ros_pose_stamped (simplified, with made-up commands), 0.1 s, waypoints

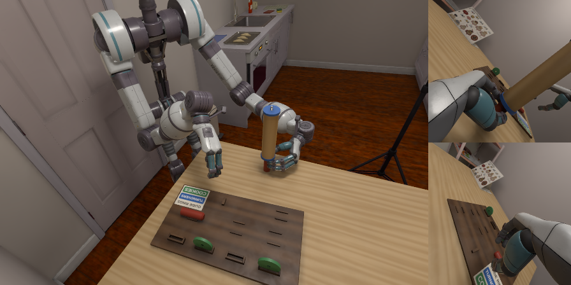R 665 -125 160, 10 -22 -97, 94 -29 16, 38, tips 21 28 153, 33 86 154, 9 87 154. L 701 138 69, -37 -92 -11, -93 37 0, 23, tips 22 -36 153, 30 -80 155, 6 -80 155. Base. Camera 1195 -381 773, -68 36 -64, 55 83 -11
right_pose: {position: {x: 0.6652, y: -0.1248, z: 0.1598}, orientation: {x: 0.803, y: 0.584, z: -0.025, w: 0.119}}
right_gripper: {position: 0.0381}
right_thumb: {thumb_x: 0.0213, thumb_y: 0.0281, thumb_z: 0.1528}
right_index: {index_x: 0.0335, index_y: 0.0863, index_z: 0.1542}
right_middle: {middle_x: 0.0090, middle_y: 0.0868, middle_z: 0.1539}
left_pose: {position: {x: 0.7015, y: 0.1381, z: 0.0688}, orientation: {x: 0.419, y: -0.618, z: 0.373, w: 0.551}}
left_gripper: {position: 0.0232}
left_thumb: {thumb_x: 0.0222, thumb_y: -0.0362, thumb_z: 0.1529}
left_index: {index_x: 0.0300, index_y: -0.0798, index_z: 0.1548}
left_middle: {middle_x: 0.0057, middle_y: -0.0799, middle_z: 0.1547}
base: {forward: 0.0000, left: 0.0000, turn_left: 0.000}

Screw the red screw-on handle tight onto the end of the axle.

right_pose: {position: {x: 0.6897, y: -0.1923, z: 0.1163}, orientation: {x: 0.895, y: 0.444, z: -0.011, w: 0.051}}
right_gripper: {position: 0.0401}
right_thumb: {thumb_x: 0.0212, thumb_y: 0.0284, thumb_z: 0.1527}
right_index: {index_x: 0.0335, index_y: 0.0886, index_z: 0.1548}
right_middle: {middle_x: 0.0090, middle_y: 0.0887, middle_z: 0.1544}
left_pose: {position: {x: 0.7020, y: 0.1372, z: 0.0683}, orientation: {x: 0.422, y: -0.619, z: 0.369, w: 0.551}}
left_gripper: {position: 0.0077}
left_thumb: {thumb_x: 0.0259, thumb_y: -0.0714, thumb_z: 0.1389}
left_index: {index_x: 0.0293, index_y: -0.0552, index_z: 0.1451}
left_middle: {middle_x: 0.0068, middle_y: -0.0675, middle_z: 0.1498}
base: {forward: 0.0001, left: -0.0005, turn_left: 0.001}
